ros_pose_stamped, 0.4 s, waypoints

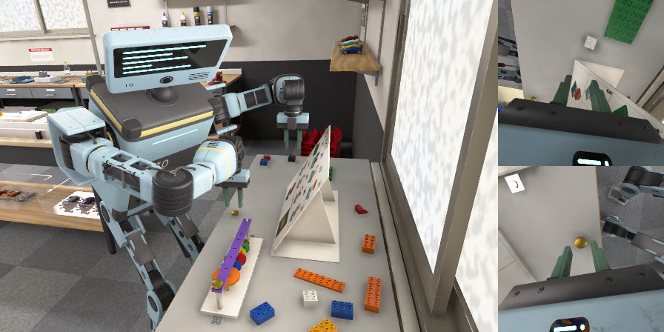R 293 116 48, 1 -1 -100, -86 -51 0, 35. L 331 401 182, 0 0 -100, 87 50 0, 34. Base. Camera 1050 -571 638, -64 65 -41, 73 68 -5
right_pose: {position: {x: 0.2930, y: 0.1157, z: 0.0476}, orientation: {x: 0.870, y: -0.494, z: 0.005, w: 0.000}}
right_gripper: {position: 0.0350}
left_pose: {position: {x: 0.3312, y: 0.4008, z: 0.1817}, orientation: {x: 0.502, y: 0.865, z: 0.001, w: 0.001}}
left_gripper: {position: 0.0344}
base: {forward: 0.0000, left: 0.0000, turn_left: 0.000}

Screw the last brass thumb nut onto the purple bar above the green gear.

right_pose: {position: {x: 0.2932, y: 0.1182, z: 0.0121}, orientation: {x: 0.870, y: -0.494, z: 0.005, w: 0.001}}
right_gripper: {position: 0.0345}
left_pose: {position: {x: 0.3311, y: 0.4010, z: 0.1815}, orientation: {x: 0.502, y: 0.865, z: 0.000, w: 0.001}}
base: {forward: -0.0001, left: 0.0000, turn_left: 0.000}
